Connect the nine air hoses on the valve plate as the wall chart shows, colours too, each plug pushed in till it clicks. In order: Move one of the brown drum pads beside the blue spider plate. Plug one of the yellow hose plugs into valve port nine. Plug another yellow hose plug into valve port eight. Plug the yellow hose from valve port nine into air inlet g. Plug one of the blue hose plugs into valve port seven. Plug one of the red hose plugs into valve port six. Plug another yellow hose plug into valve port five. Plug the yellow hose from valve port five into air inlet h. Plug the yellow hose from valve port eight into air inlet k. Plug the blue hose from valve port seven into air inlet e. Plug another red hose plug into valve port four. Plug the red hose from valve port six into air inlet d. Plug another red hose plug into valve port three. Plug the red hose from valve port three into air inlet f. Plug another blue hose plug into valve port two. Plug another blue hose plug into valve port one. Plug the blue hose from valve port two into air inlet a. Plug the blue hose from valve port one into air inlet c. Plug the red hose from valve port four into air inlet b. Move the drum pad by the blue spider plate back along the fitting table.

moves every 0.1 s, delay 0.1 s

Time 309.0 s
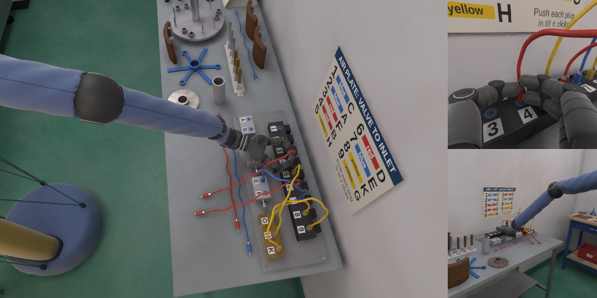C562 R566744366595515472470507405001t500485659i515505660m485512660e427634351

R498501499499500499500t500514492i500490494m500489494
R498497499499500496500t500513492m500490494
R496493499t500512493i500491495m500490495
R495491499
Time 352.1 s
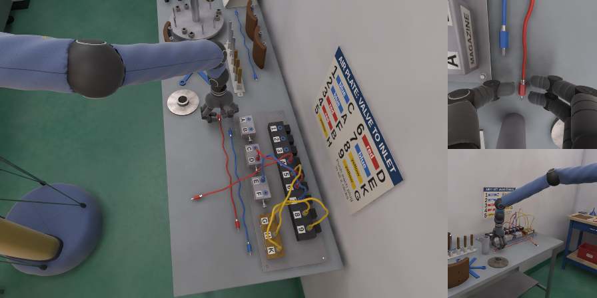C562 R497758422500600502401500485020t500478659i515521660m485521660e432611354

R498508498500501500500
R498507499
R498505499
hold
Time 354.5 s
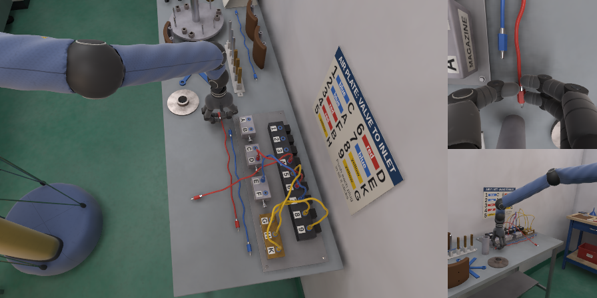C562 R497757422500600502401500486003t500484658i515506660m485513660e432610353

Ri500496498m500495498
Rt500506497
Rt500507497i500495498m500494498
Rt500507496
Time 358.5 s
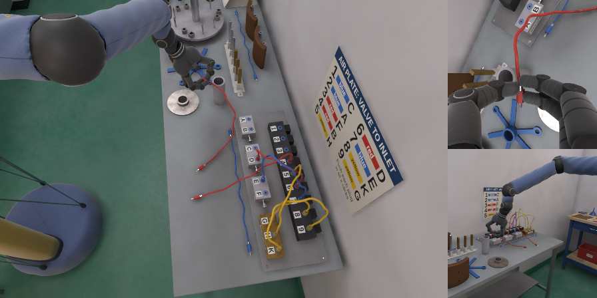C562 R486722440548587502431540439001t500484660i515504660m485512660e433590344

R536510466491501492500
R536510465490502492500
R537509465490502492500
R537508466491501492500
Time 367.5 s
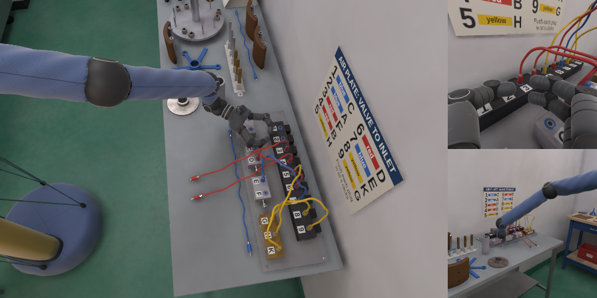C562 R545740388586521453451503413020t500478659i515521660m485520660e427634364

R472467498500491515500
R469470497500491517500
R468482491499492520500
R465496484499493522500
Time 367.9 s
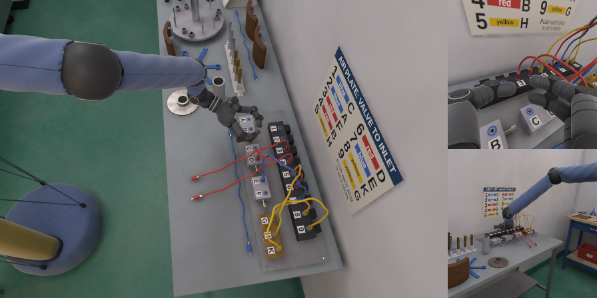C562 R533728388585539465465493407020t500478659i515521660m485520660e432609350

R461500478499493523500
R458497476499494523500
R455494475500494524500
R454494475501493524500
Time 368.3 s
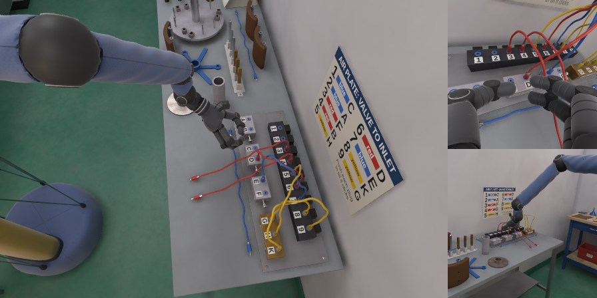C562 R513729379569568474481482404020t500478659i515521660m485520660e431580337

R455494475502493523500
R455497475502493522500e490461481
R455500474503492521500e490468482
R455503473504491520500
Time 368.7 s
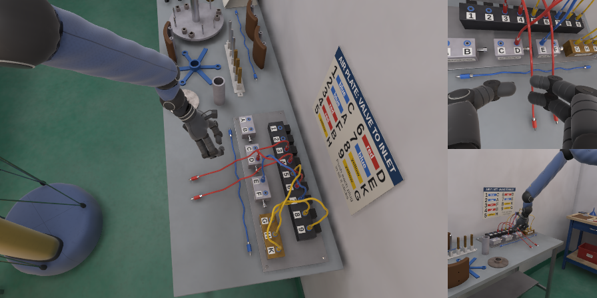C562 R495729370551584481496480402020t500478659i515521660m485520660e428565331

R456506473506490518500
R457509473507490516500
R457512473507490515500
R460515475507490513500e497496492
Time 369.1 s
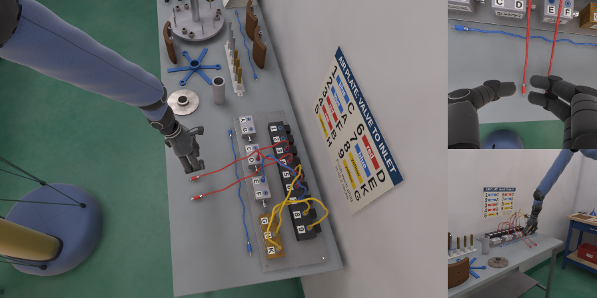C562 R476733359531595494515489402020t500478659i515521660m485520660e423552325

R466520478506490512500e501506495
R471525482504491511500e506517503
R482529489502493508500e509525507
R493529495500496505500
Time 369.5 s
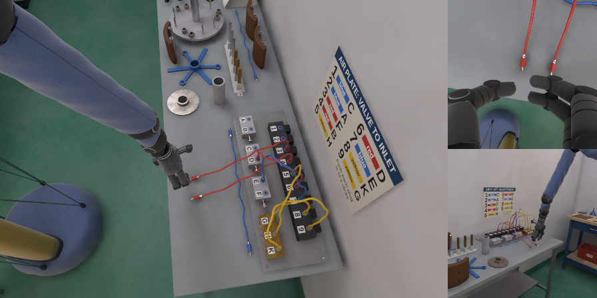C562 R462744351515599504529499404020t500478659i515521660m485520660e423552323

R497519499
hold
hold
hold
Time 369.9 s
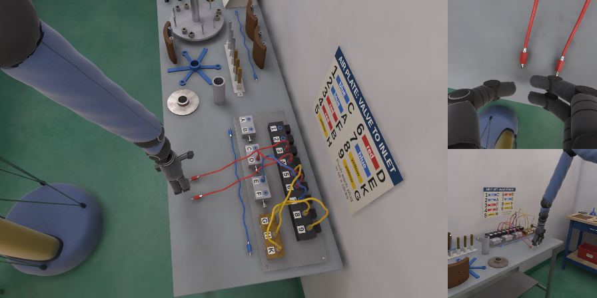C562 R461751350512599504531500405020t500478659i515521660m485520660e425559325

hold
R500499500
R500500501
R501500502
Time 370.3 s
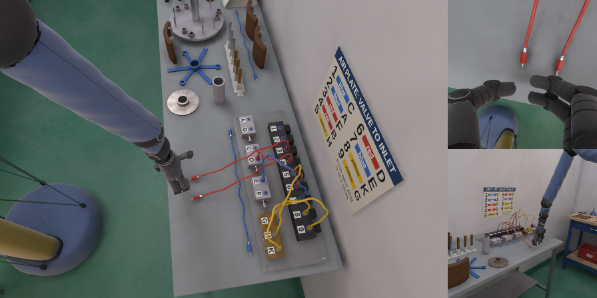C562 R461751350512599504531500405020t500478659i515521660m485520660e425559325

R501500502
hold
hold
R511503503501503497500
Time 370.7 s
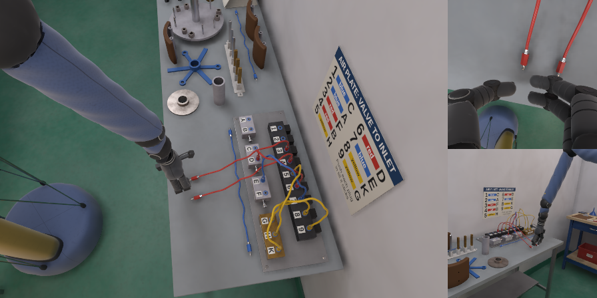C562 R462751351512599504531500405020t500478659i515521660m485520660e426559325

R524509506502506494500
R528512507502507494500
R526511507501506494500
R519509505501504496500
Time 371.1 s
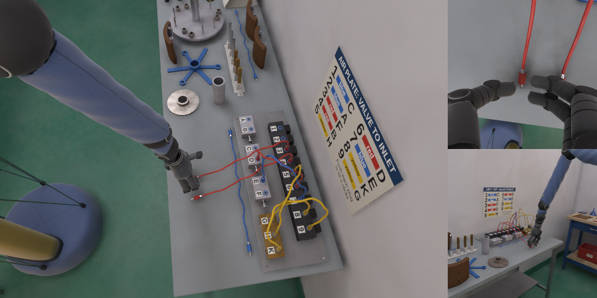C562 R474756354520598505522500403020t500478659i515521660m485520660e428566327

R510509503
R505508501
R502508500
R500507500500500499500
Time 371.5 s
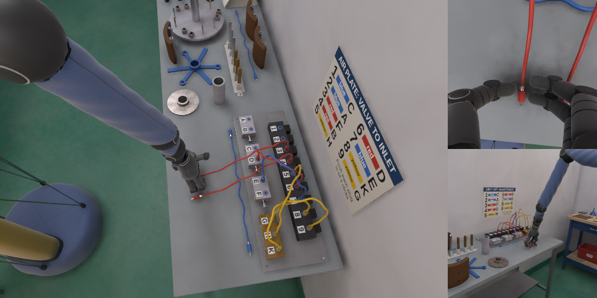C562 R477760355521598505521500402020t500478659i515521660m485520660e429570329

R500505500
hold
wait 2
Rm500501501
hold
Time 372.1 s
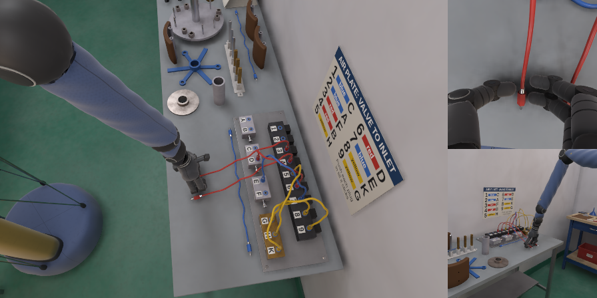C562 R477762355522597505521500402020t500478659i515521660m485520660e429572330

R498499500
hold
R498499499
hold
Rm500501502
hold
R499498499501500497500
R499496500502500491500
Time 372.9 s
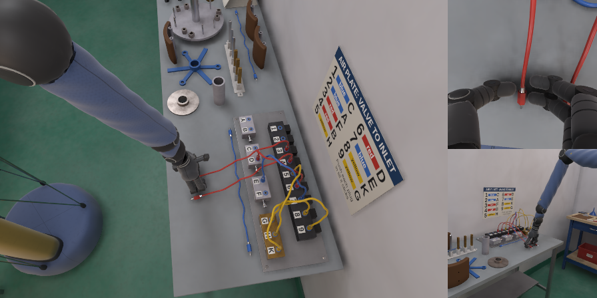C562 R477762355522597505521500402020t500478659i515521660m485520660e429572330

R499496499502500490500t500505500i500495500m500495501
R498498499501500494500m500494500
Rt500505500i500495500m500494499
Rt500504500i500495500m500494499
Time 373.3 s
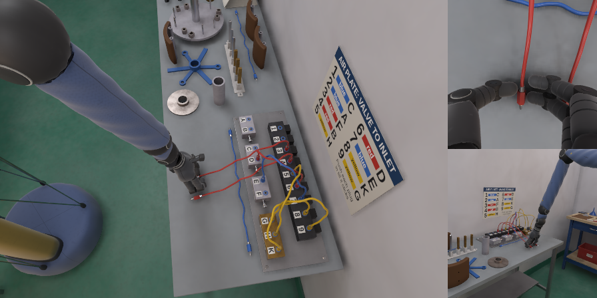C562 R477761355532595506521500402013t500482659i515518660m485517661e429572330

Rt500498500i500495500m500499500
Ri500495500
Rt500498499i500494499m500500499
Ri500494499
